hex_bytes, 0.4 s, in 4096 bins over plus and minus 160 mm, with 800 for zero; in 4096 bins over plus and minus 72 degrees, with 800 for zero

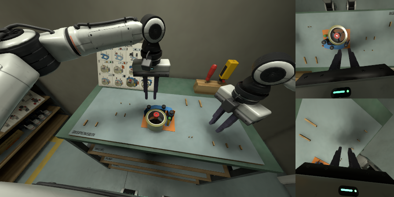R 286 373 208, 0 100 0, 30 0 -96, 27. L 13 318 330, 1 100 0, -100 1 3, 27. Base. Head 8 45. Camera 466, 0 71 70, 100 0 0

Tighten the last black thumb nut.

800800800800800800CA876DBB073A8007FC50FA27800800800800800
